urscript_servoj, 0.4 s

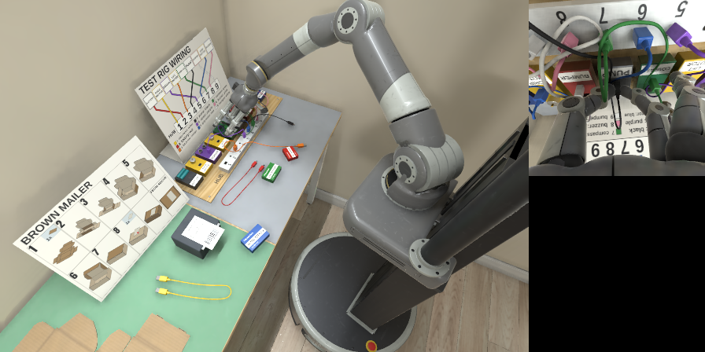R joints 28 60 27 84 -30 23 -100, 782 -63 857, 39 15 -91, -15 98 10, 5, tips 0 -14 175, 30 95 176, 0 14 178, -30 96 176. Torso joints 815. Base. Camera 64 595 1777, 37 -44 -82, -76 -65 0
servoj([0.4848, 1.0395, 0.4715, 1.4738, -0.5167, 0.4070, -1.7377])
rq_move(247)
set_thumb([0.000, -0.014, 0.175])
set_index([0.030, 0.095, 0.176])
set_middle([0.000, 0.014, 0.178])
set_ring([-0.030, 0.096, 0.176])
set_torso([0.815])
set_base([0.000, 0.000, 0.0000])

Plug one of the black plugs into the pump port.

servoj([0.4800, 1.0533, 0.4676, 1.4626, -0.5183, 0.4103, -1.7388])
rq_move(255)
set_thumb([0.000, 0.008, 0.164])
set_middle([0.000, -0.022, 0.158])
set_base([0.000, 0.000, -0.0005])
